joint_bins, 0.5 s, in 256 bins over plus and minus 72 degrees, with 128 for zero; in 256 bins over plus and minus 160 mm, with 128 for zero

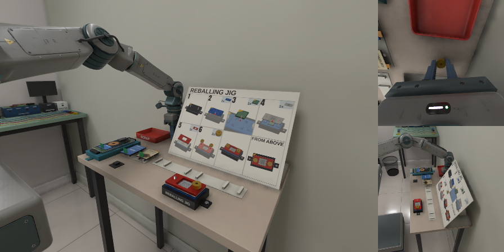R joints -21 74 -33 52 36 62 72, 741 88 831, 0 0 -100, 99 17 0, 23. Torso joints 564. Base. Camera 104 -419 1118, 80 53 -28, 56 -83 0

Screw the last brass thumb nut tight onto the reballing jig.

119 107 130 161 124 118 92 37 129 128 128 128
